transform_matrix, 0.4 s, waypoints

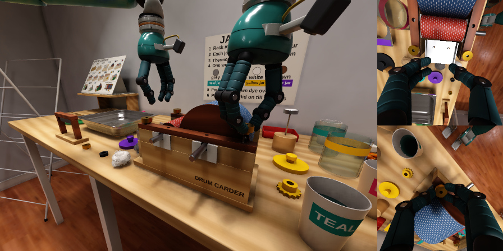R 416 69 1025, -3 3 -100, -75 66 4, 14, tips 0 -16 145, 12 16 146, -12 14 146. L 475 306 1048, 2 -1 -100, -100 -5 -2, 34, tips 0 26 145, 12 -25 146, -12 -25 146. Base. Head 30 17. Camera 189 46 1083, 83 47 -30, 50 -87 0
right matrix: -0.666 -0.746 -0.029 0.416 -0.746 0.665 0.033 0.069 -0.006 0.044 -0.999 1.025; gripper: 0.014; thumb: 0.000 -0.016 0.145; index: 0.012 0.016 0.146; middle: -0.012 0.014 0.146
left matrix: 0.046 -0.999 0.024 0.475 -0.999 -0.046 -0.009 0.306 0.010 -0.024 -1.000 1.048; gripper: 0.034; thumb: 0.000 0.026 0.145; index: 0.012 -0.025 0.146; middle: -0.012 -0.025 0.146
base: 0.000 0.000 0.000
head: 0.520 0.300

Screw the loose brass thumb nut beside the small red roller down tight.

right matrix: -0.666 -0.745 -0.028 0.415 -0.746 0.665 0.034 0.069 -0.006 0.044 -0.999 1.019; gripper: 0.000; thumb: 0.000 -0.002 0.140; index: 0.012 0.002 0.140; middle: -0.012 0.007 0.144
left matrix: 0.046 -0.999 0.024 0.474 -0.999 -0.046 -0.009 0.306 0.010 -0.024 -1.000 1.048; gripper: 0.033; thumb: 0.000 0.025 0.145
